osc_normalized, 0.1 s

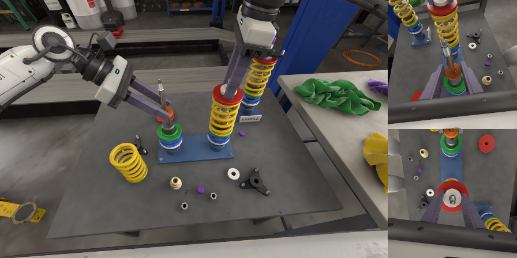R 481 -118 1023, 1 14 -99, 99 -13 0, 42. L 476 60 961, 0 -71 -71, -100 0 0, 41. Base. Head -3 52. Camera 144 -5 1283, 61 -4 -79, -6 -100 0

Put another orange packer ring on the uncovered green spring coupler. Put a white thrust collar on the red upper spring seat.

[0.000, 0.000, 0.000, 0.000, 0.000, 0.000, 0.49, -0.001, -0.001, -0.075, 0.000, 0.000, 0.000, 0.50, 0.000, 0.000, 0.000, 0.000, 0.000]
